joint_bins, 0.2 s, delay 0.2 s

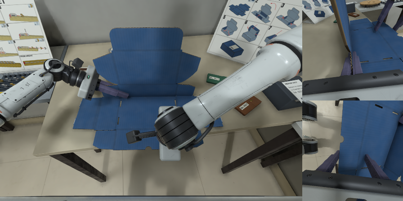R joints 97 13 -119 127 -120 73 31, 345 -45 813, 33 0 -94, 94 1 33, 89. L joints 46 38 -53 67 -63 69 -84, 524 106 820, -1 -87 -50, -100 0 2, 3. Torso joints 339. Base. Head 0 54. Camera 142 -1 1298, 59 0 -81, 0 -100 0

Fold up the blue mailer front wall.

135 134 134 125 138 127 117 175 128 128 128 128 128 128 128 8 128 128 128 128 128 128
